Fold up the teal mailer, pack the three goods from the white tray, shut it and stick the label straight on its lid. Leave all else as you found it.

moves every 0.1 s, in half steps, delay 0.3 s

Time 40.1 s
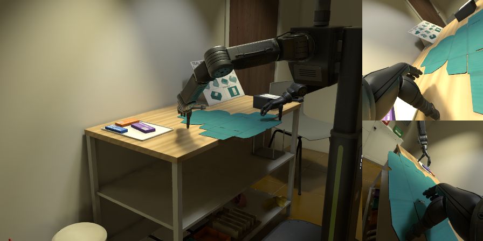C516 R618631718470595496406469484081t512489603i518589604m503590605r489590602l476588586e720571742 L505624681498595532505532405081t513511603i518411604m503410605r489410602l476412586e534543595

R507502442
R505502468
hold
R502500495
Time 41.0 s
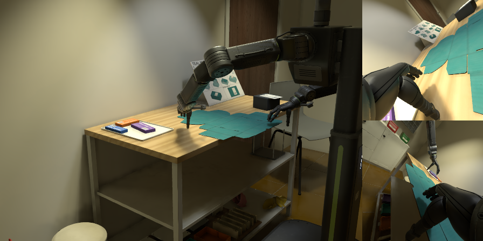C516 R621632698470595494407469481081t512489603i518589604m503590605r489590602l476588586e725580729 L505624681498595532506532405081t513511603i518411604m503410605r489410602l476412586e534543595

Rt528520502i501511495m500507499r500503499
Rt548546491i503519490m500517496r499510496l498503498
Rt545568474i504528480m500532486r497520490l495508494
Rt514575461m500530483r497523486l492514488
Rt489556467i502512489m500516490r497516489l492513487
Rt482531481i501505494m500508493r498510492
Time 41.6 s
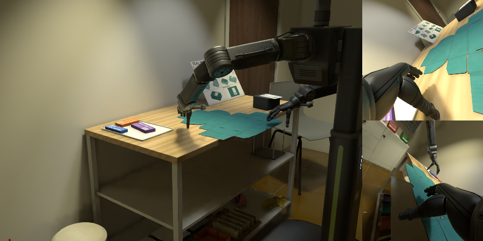C516 R621632698470595494407469482072t551517601i519602598m503602603r489597600l475589585e725580729 L505624681498595532506532405081t513511603i518411604m503410605r489410602l476412586e534543595

Rt491511492i501503496m500504496r499507493
Rt495505497
Rt495503499 Lt504498501i500498499
Rt496502501 Lt528480501i501489495m500493499r500498499
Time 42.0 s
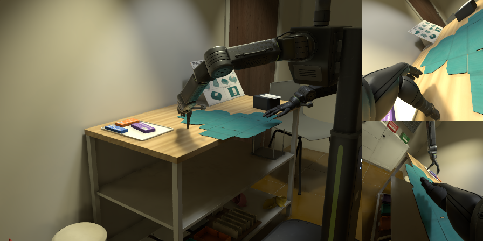C516 R621632698470595494407469482026t552584564i522617586m503626588r485618586l468601575e725580729 L505624681498595532506532405081t513511603i518411604m503410605r489410602l476412586e534543595

Rt497501500 Lt547455491i503481490m500483496r499490496l498497498
Lt545432474i504472480m500468486r497480490l495492494
Rt498501500 Lt514425461m500470483r497477487l492486488
Lt489443467i502488489m500484490r497480485l492487487
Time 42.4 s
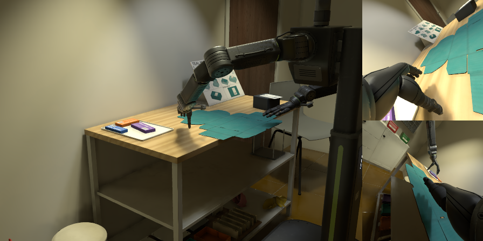C516 R621632698470595494407469482023t548587563i522617586m503629586r485621582l467601574e725580729 L505624681498595532506532405081t529501605i518406602m503406605r489409602l476412586e534543595

Li501495494m500493493r498488489
Rt501500500 Lt491489493i501497496m500496496r499493493
Lt493495498
R502504499 L500504500r500499499
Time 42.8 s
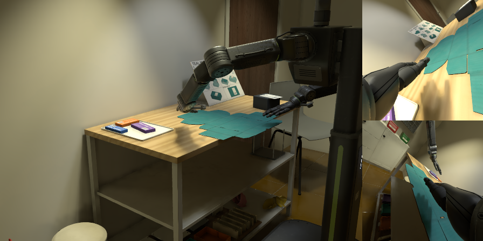C516 R621632698470595494407469482022t546588563i522617586m503629586r485621582l467601574e725580729 L505624681498595532506532405029t557421567i522383586m503375590r486383586l468399575e534543595

R502514499i500503497 L497516504
R502530499t499500500 L494534510
R502546499i500503497 L490554519
R503554501i500502497 L487564526
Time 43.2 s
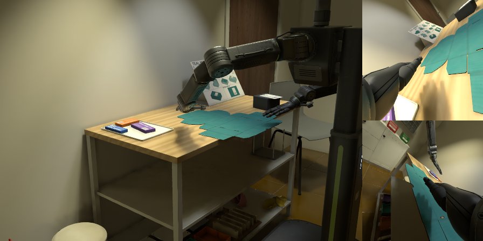C516 R621633698470595494407469482023t547587562i522617586m503629586r485621582l467602574e725580729 L505624681498595532506532405023t548413563i522383586m503371586r485378582l467399574e534543595

R503554501i500502497 L486566528501500502500
R502546499 L487554527
R502538499i500502498l499502497 L494540522
R502530499i501502497 L499522514
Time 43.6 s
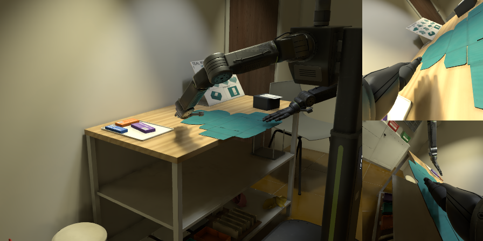C516 R621640698470595494407469482024t546587562i522620583m503629586r485621582l467602574e724582727 L503633684499595532506532405023t547413563i522383586m503371586r485378582l467399574e534550600

R502526499i500500499
R502522499500500500500i500502497m501499501 L501502502
R502516499i500502498
R502510499
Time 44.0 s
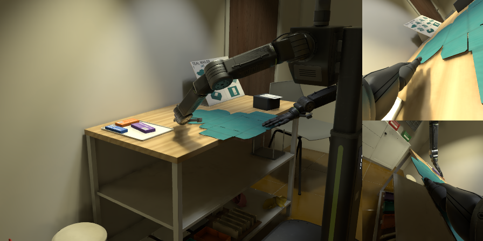C516 R621647698470595494407469482025t546587562i522620582m503630585r485622581l467602573e723585725 L502640688498595532505532406023t547413563i522383586m503371586r485378582l467399574e535557607

hold
Ri500502497
Rm500499502r500498502
Rr500498503
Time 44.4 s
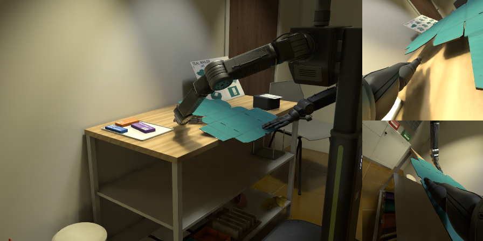C516 R621649698469595494407469482025t546587562i522621581m504629585r485623580l466602573e722586724 L501640688498595532505532406023t547413563i522383586m503371586r485378582l467399574e535558608

hold
Ri501501498 L505500509
Rr500499502 L509502525
Rm500499501r500499501 L514502542
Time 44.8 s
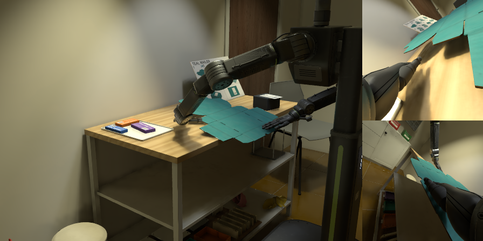C516 R621650698469595494407469482025t546587562i522621582m504629585r485623581l466602573e722586724 L501640688498595532505532406023t547413563i522383586m503371586r485378582l467399574e535558608

Ri500501498m500499500r500498502 L516502559
R500498500l500501499 L516500562
R500496500m500500499 L513500554
R502488499i500503497m500501499l500501498 L510498535
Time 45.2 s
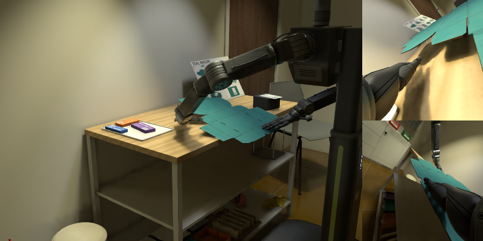C516 R621650698469595494407469482024t546587562i523620583m504629586r485622582l466603573e722586724 L503641692498595532505532406023t547413563i522383586m503371586r485378582l467399574e535558610

R502480499r500500499l500502498 L505500518503500501500
R498470501 L504504507504500500500
R491462505500504500500l500501499 L502514504507500501500
R475458513500510500500r500502497l500501499 L501518502507500501500
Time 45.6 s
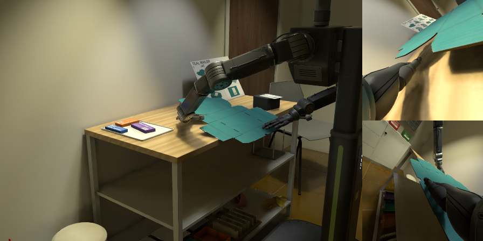C516 R621648698469595494407469481025t546587562i522620582m504629586r485620584l466603572e722586724 L505641701498595532505532405023t547413563i522383586m503371586r485378582l467399574e536560617

R454458525500520500500i500499500 L502518499507500501500
R430466538501528497500e460544481 L501514497
R412480548501534497500i500499501 L502508499504500500500i500497496
R412496548501534497500
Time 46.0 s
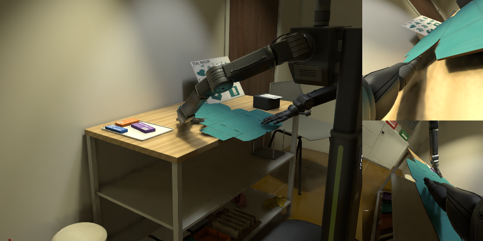C516 R619642700469595495406469485025t546587562i522622580m504629585r486618586l466604571e723585725 L505643702498593536505536407023t547413563i522383586m503371586r485378582l467399574e537563619

R426512540500530500500
R451526527500522500500
R475536516
R491540505
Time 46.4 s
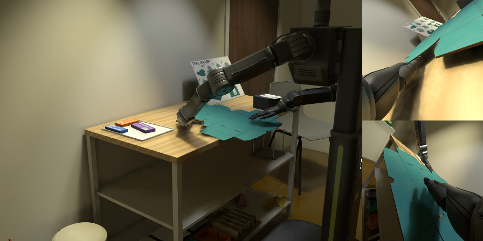C516 R605640708471596500404471502025t546587562i522621581m504629585r486619586l466604570e714593721 L505645702498593538505538408023t547413563i522383585m503372586r485378582l467399574e539566619

R500538500
R502532499r499502498 Lt500500499
R502528499r499501498
R502522499
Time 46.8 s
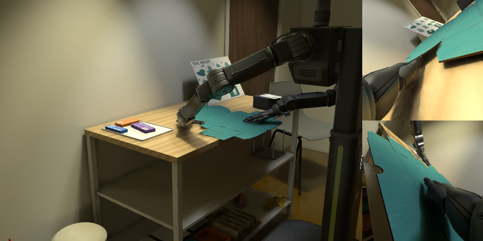C516 R600645711470596503405470509025t546587562i522620582m504629585r486621583l466604570e709599715 L505645702498593538505538408024t547413563i522383585m503372586r485378582l467399574e539566619

Rm500497504 Lt500499499
Rm500495507r499498502 Lt502500499
Rt499500500i500496505m500494508r499497503l500499501 Lt501499499
hold
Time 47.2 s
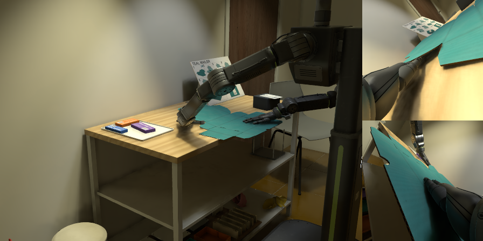C516 R600647710468595503406467509028t546587562i522624577m503633581r486625578l466605570e709599713 L505645702498593538505538408024t546413563i522382585m503372586r485378582l467399574e539566619

Ri501495506m501493508r499496503
Rt501500500m501492509r499496503 L505498504t501500499
R503514501t501500500i501494507r498496503l500499501 L512498514t500499499
Rr498496503 L523498526
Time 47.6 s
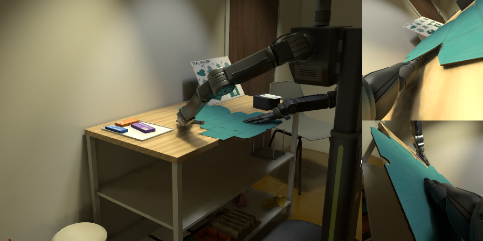C516 R600647710467594503406467509028t545587562i522623578m503633581r485624579l466604570e709599713 L505645702498593538505538408023t547413563i522382585m503372586r485378582l467398574e539566619

Ri501493508m501492509r498497501l500498501 L533498539503500501500t501500498
Rm501491510r498498501 L536500542t500499499
Ri501492509r498499499l500499501 L534500538503502501500t501500499i501497496
Rm501490511r499496503l499500500 L523496531503504501500t501500500
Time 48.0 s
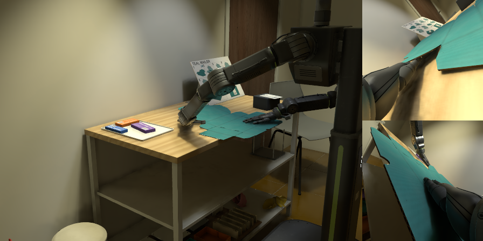C516 R600647711467594504406466509027t546587562i522623578m503632582r485624579l466604571e709599713 L507645704498593538505538408023t546412562i522382585m503372586r485378582l467398574e539566620

Ri501491510r499497503 L509492520505508502500t500501501i501497495l499498497
Rm502489512l500499501 L496478514507516501500i501497495
Ri502490510m503488512r500497504l500500501 L491458509507524501500t500501501i501497495
Rm503488513l501500501 L490432503505532502500t499500501i501497495
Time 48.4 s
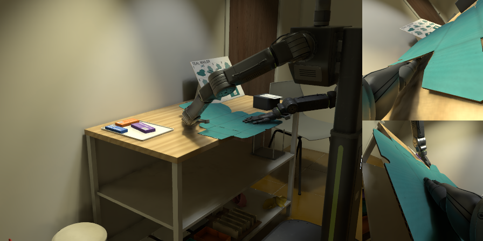C516 R599647711467594503406467510028t546587562i522623578m502632582r484623578l466603571e709599713 L512645711499592540504540408023t547412561i522382584m503372586r485378582l467398573e540568622

Ri502489511m503487513r501496505l501499502 L498414492503538501500t500500501i500497494
L509402479500540500500t500499499
Rm503486513r501496505 L522402465497542499500t501499499i500498498
Ri502489511m503487513l500498501 L539410454496544500500
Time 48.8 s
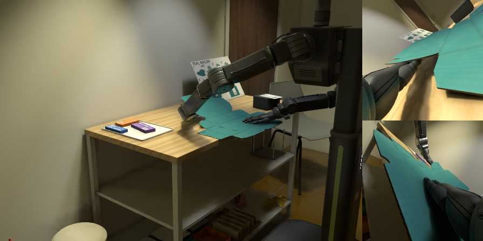C516 R599647711467594503406466510027t546587562i522622579m503632582r484623578l466604571e709599713 L511638712504590543490544410025t546413564i523380583m503372586r485378582l466398573e539565625

Ri501489511r500496505l500498501 L550422446496548500500t502500498i500499498l500498498
Ri501489511m502487513l500499500 L561438440496548500500t500499498
Rr500496505 L568454436496548500500t504500498i500501500
Ri501489511m502486514r500496505l500501500 L575472432496546500500t504500498i500501501l500499498
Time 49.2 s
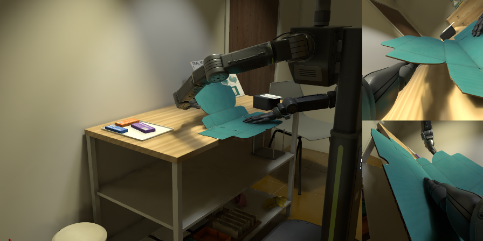C516 R599647711466594503406466510026t546587562i523621580m504630583r485622580l467602572e709599713 L515622707513590540468543415025t545413564i523379581m503372586r485378582l466398573e534553621

Ri500488511r500496505 L578488430494544501500t506501498
Rm502485514r500497504 L579502428490540503500t504501499
Rm502485514r500496505 L581514427489534506500t504501499l500499499
Rm502485514 L578526430489530508500t505502500l500499499e502492458
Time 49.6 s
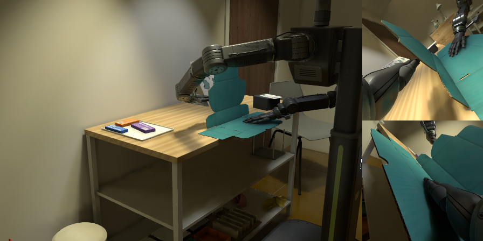C516 R599647711466594503407466510026t546587562i523621581m504630584r485622580l467603572e709599713 L526615696522592533446540426023t544412562i523379581m503372586r485378582l467396571e532543614

Ri500489511m502485514r499495505 L575536437491524509500
Rm502484514l500500499 L563538445491518509500t505502500l499499498
L551536456492512507500e505510475
Rm502484515 L536528469t504502501e504516482
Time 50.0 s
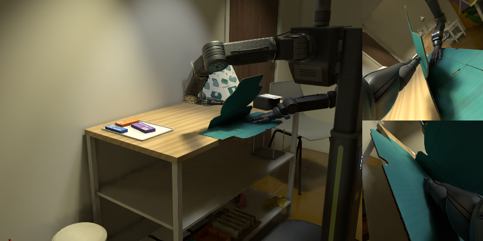C516 R599647711466594503407466510025t546587562i523620581m504630585r485622581l467603572e709599713 L540618683524594523431533436024t546412561i523380581m503372586r485378582l467396571e532540607

Rr500496505 L520518482496504502500l500499499
Ri500490510 L505506497l500499499
L493492508502500499500
Ri500490509 L475478525505494497500t501501501l500499498
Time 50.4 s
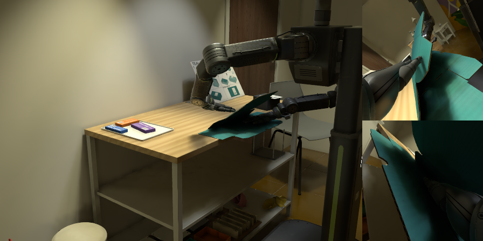C516 R599647711466594503407465509025t546587562i523620582m504629585r485622582l467603571e709599713 L548624676522596518426528439025t549413562i523380581m503372586r485378582l466397572e532541602

Rm501485514 L456466540506488494500
Rr500496504 L436460558509482491500t499500501
Ri500489510 L420458571510476490500t498500501l500499499
L413468579511468492500l500499499
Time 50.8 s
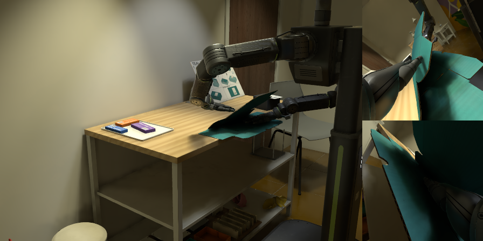C516 R599647711466594503407465509025t546587562i523620582m504630585r485622582l467603571e709599713 L546622678523595519427530439026t550414562i523380581m503372586r485378582l466396571e532542602

Rr500495505 L411480580510462493500
L418494576509460495500t499500500l500499498
L427506567507460496500
L442512552506464499500
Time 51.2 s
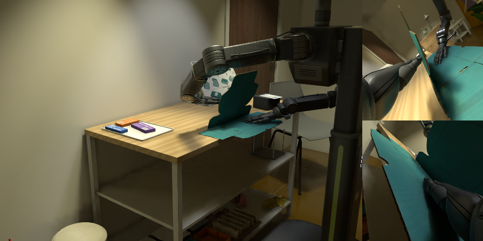C516 R599647711466594503407465509025t546587562i522620581m503630585r485622582l467603571e709599713 L533616690525593528438537431025t547413563i523380581m503372586r485378582l467396571e532543607

Ri501490509m502485513 L458512536503472501500t502500499l500499499
L476510522503482501500
Rm502484513 Lt500499499
Ri500490510m502484514 Ll499499498
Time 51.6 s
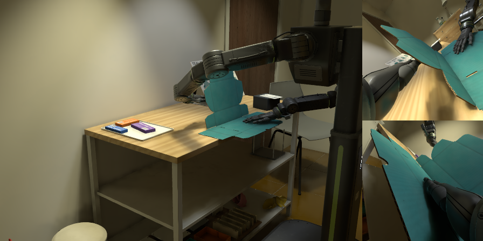C516 R599647711466594503407465509025t546587562i522620582m504630585r485622582l467603571e709599713 L520616701521591536456542421025t546413563i523380581m503372586r485378582l467397572e533548615

hold
Rm502483515
Ll500499499
Ri500490509 Ll500499499
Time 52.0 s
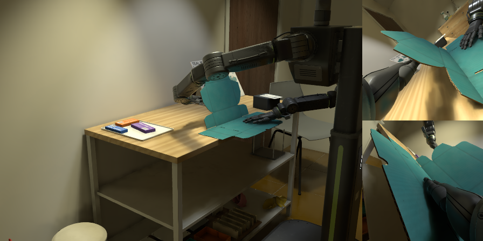C516 R599647711466594503407465509025t546587562i523620581m504629585r485622582l467603571e709599713 L518617703519591538460542419024t547413562i523380581m503372586r485378582l466396571e533550616

hold
L499500503l500499498
Rr500496505
hold
Ll500499499
Ll500499499
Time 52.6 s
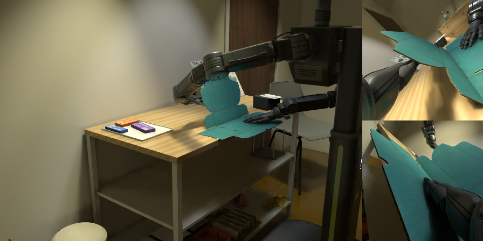C516 R599647711466594503407465509025t546587562i522620582m504629585r485622582l467603571e709599713 L518617703519591538460542419024t546412562i523380581m503372586r485378582l466396571e533550616

Rm502483516
Ri500491509m502482516r500495505 Ll500499498
Le497482511
Rm502483515 Le496468518
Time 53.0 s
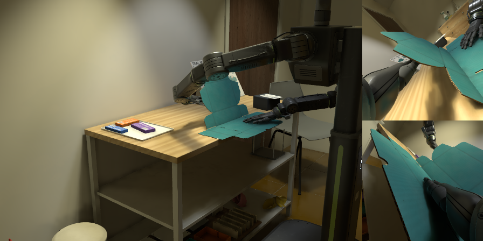C516 R599647711466594503407465509025t546587562i522620582m504629585r485622582l467603571e709599713 L518617703519591538460542419024t546412562i523380581m503372586r485378582l467396571e533550616

Lt501501501l499499499e495460528
Le496466527
Le498466530
Ll500499499
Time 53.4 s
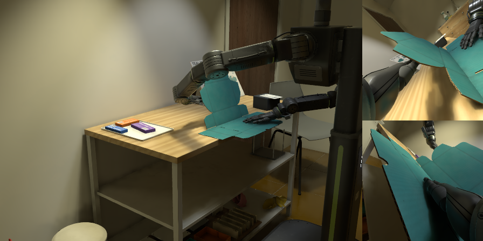C516 R599647711466594503407465509025t546587562i522620582m504629585r485622582l467603571e709599713 L518617703519591538460542419024t546412562i523380581m503372586r485378582l467397572e533548618

L500500500498500501500
Rr500496504 Lt500500499
hold
hold
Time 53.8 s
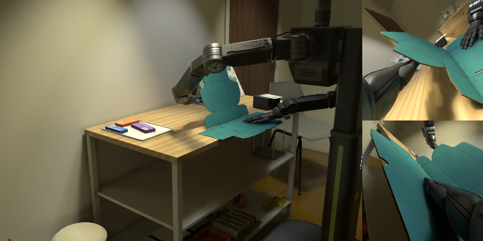C516 R599647711466594503407465509025t546587562i522620582m504629585r485622582l467603571e709599713 L518617703519591538460543419025t547413563i523380581m503372586r485378582l466396571e532542622

R505516497m502483514 L493498490
R505510497i500492508 L480498476e499510482
R507502496500502487500 L457498455e501522468
R507492496m502483514 L439500433e503532460
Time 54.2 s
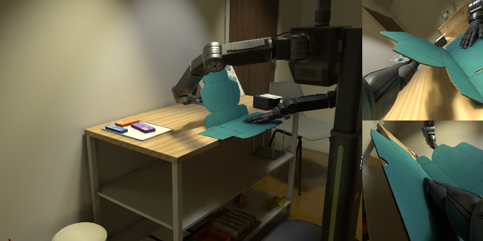C516 R599647711466594503407465509025t546587562i522620582m504629585r485622582l467603571e709599713 L518618703518591538460542418025t546413562i523380581m503372586r485378582l466396570e532542623

R509482495499502489500 L423500412
R515474494498502492500i500494506 L422502402498500501500
R533470489i500495505m501488510r500502498 L440506398495504503500
R553472480500502496500i500503497m500491507r500503496 L470512398488508507500
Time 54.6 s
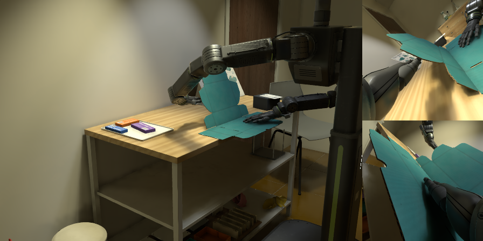C516 R599645711468595504406467510022t546587562i523618584m504627588r485620584l467603571e709599713 L512617697518591538460542418025t547413562i523380581m503372586r485378582l466396570e532545619

R582474471i500507492m499498502r500503497 L513520398480514509500e499482439
R604478462i500508492m499508494r500502498 L547528397473518513500e500472416
R619482456500498500500m499514489 L573532399469522514500e507468403
R622490452500494500500m499512489 L584534402466524516500e509470411
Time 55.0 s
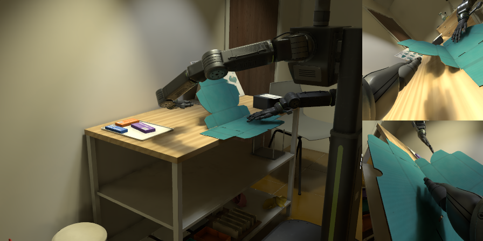C516 R604641709470595503405470512014t546587562i523613590m505614599r485620584l467603571e713597713 L500619680518592535458539418025t547413562i523380581m503372586r485378582l466396570e533548613

R608498448499486503500i500500499m499506494 L589534413467524515500e513476420
R591510446498478505500m500502497 L592534430469522514500e516484432
R571522443499468507500 L596530466476518511500e514492451
R556532440499460510500 L599526503483512507500
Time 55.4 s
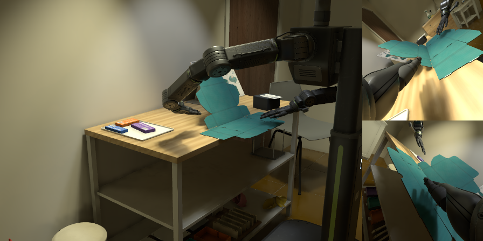C516 R622637702470595503405470511024t546587562i523621581m504626589r485622582l467603571e730586707 L510624662513598517446522419025t547413562i523380581m503372586r485378582l466396570e533543598

R534544445499460510500 L603520544
R514558454499466507500i500500501 L602516574e492512532
R483568468500476504500 L597512595500502500500
R459570479499486503500 L589510606
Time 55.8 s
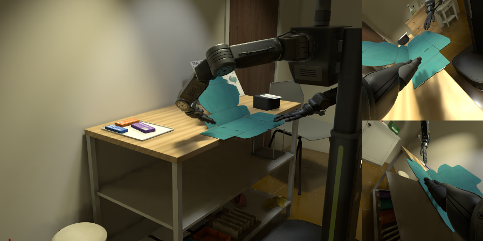C516 R635640692466594498406466496023t546587562i523621581m504626590r485622582l467603571e738576707 L525630653506600501436505423025t547413562i523380581m503372586r485378582l466396570e535541589

R440558489 L585508611
R437542498i500501499 L581508611
R446522502 L570516601
R462508502 L556526586
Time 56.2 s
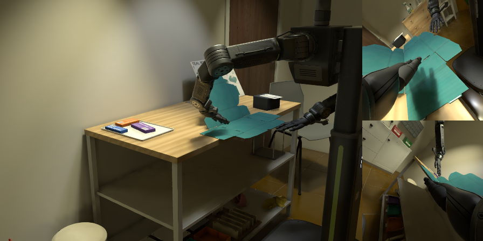C516 R634651685464593493409463480023t546587562i523621581m504626589r485622582l467603571e732581712 L541633667506600499435503424025t547413562i523380581m503372586r485378582l466395570e533542597

R479500503i500501499 L537536560
R491500500 L520542537
L507540517
L501534506
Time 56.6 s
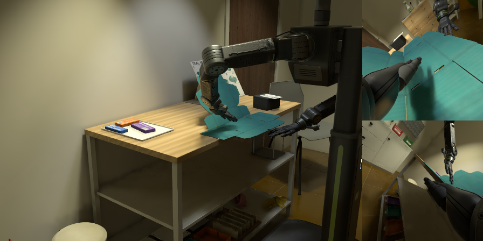C516 R624656685464593492409463480024t546587562i523621581m504626589r485622582l467603571e724589713 L553635685506600499435503424025t547413562i523380581m503372586r485378582l466395570e532544613

L499528498m500502503
L501524497m499503504
L500520500m499505506r499503504
Lm499507508r499504505
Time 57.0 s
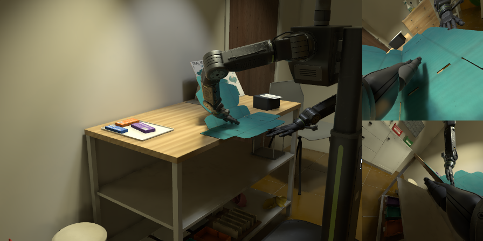C516 R623656685464593492409463480024t546587562i523622580m504626589r485622582l467603571e723590714 L556641690507600501435505424027t547413562i523379580m504368581r486376579l466395570e533550618

Lm499506508
L502514499m498507509r498505506
Lr498506507
Li499503504m498508510
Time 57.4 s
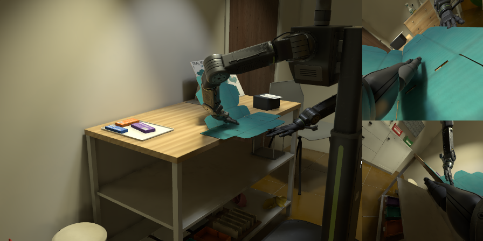C516 R623656685464593492409463480024t546587562i523622580m504626589r485622582l467603571e723590714 L555643690508600503435508424029t547413562i523377578m505366578r486374577l466395570e534553617

Lm498509511r498507508
Li499504505m498510512
R498500501 Li499505506m498511513r498507508
Li499505506m498511513r498508509
Li499505507m498512513
Lm498513514r499508509
Lm498514515r499509509
Li499506507r499509510
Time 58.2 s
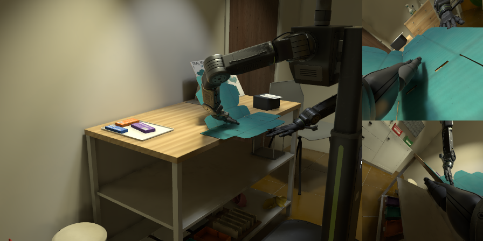C516 R623656685463593492409463480024t546587562i523622580m504626589r485622582l467603571e723590714 L556642690508600504435509424028t547413562i522378580m504367580r485376579l466395570e534553616

R503498501 Li499507507m498515515r499509510
R506492499 Li499507507m498516516r499509510
R512478498 Lm498517516r499509509
R516462496501500497500 Li500504504r499508508
R512446498l500499501 Lm498517516
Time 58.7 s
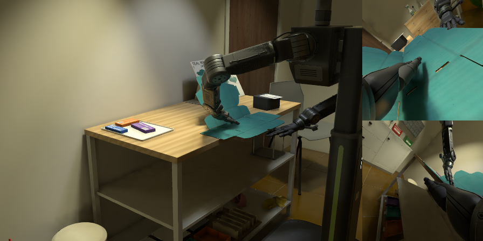C516 R623656685463593492409463480024t546587562i523622580m504626589r485622582l467603571e723590714 L556642690509600505435509424026t547413562i522380582m504369583r485377581l466395570e534553616

R505434502502500495500 Lr499508508
R492428511502500492500l500500501 Li500503503m498518516
R480426522503500489500
R471430534504498486500l499502498 Lm499519517
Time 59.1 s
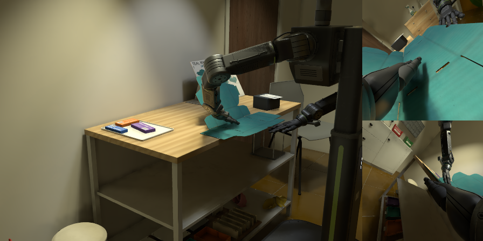C516 R626649685465593492409464480024t546587562i523622580m504627589r485622582l467602573e726587715 L556642690509599505435510424026t547413562i522380582m504369583r485378582l466395570e534553616

R462438543506496481500l498503496 Li500504504m499519517
R455450552506494474500m500503497l498504495 Lm499520518
R450462559509492470500l497505494 Lr500508507
R448476560508490468500m500503497l497506493 Lm499521518
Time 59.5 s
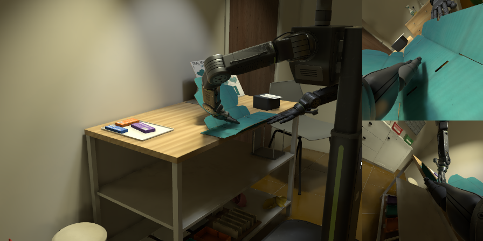C516 R623638688471596494407471479024t546587562i523622580m504627589r485621582l468600576e725584723 L556642690509599505435510424026t547413562i522380581m503369583r485378582l466395570e534553616

R450490559509490470500m500502498l496506493 Lm500521518
R457500551506492474500l495505494 Lr500508508
R466506539506494481500l495504494 Lm500522518r501509508
R481506519l496503495
